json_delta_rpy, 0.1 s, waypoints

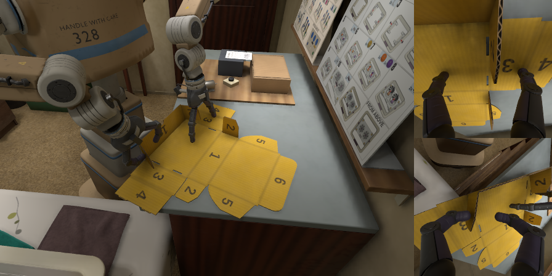R 422 -139 55, -3 49 -87, 7 87 48, 41, tips 0 -29 130, 0 28 130. L 440 73 15, 17 3 -98, -18 98 0, 126, tips 0 75 146, 0 -74 145. Base. Camera 844 -422 535, -46 58 -67, 78 62 1

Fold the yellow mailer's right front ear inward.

{"right": {"position": {"x": 3.2, "y": 23.3, "z": -3.3}, "rotation": {"roll": -6.8, "pitch": -2.3, "yaw": 2.2}, "grip": 0.31, "thumb": {"thumb_x": 0.0, "thumb_y": 2.0, "thumb_z": -1.0}, "index": {"index_x": 0.0, "index_y": -0.4, "index_z": 0.5}}, "left": {"position": {"x": -0.3, "y": 1.0, "z": -3.1}, "rotation": {"roll": -0.2, "pitch": 0.0, "yaw": -0.1}, "thumb": {"thumb_x": 0.0, "thumb_y": -2.9, "thumb_z": 1.8}, "index": {"index_x": 0.0, "index_y": 1.2, "index_z": 0.5}}}
